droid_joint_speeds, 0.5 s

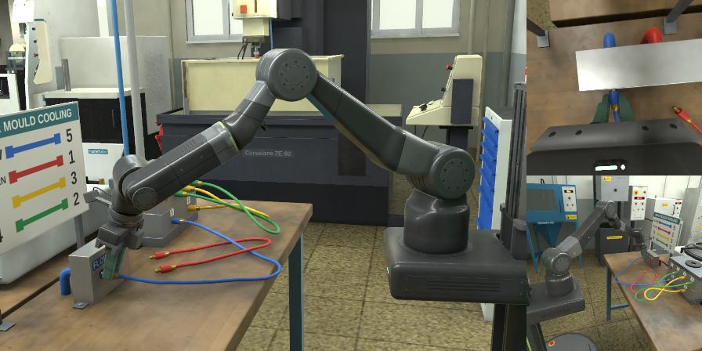R joints -26 65 52 -14 48 41, 765 229 63, 32 -4 -95, -12 -99 0, 16. Torso joints 519. Base. Camera 278 1254 527, 14 -96 -23, -99 -14 -3

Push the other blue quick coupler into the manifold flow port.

[0.02, 0.04, -0.08, 0.02, 0.04, -0.03, 1.00, 0.000, 0.000, 0.000, 0.000]
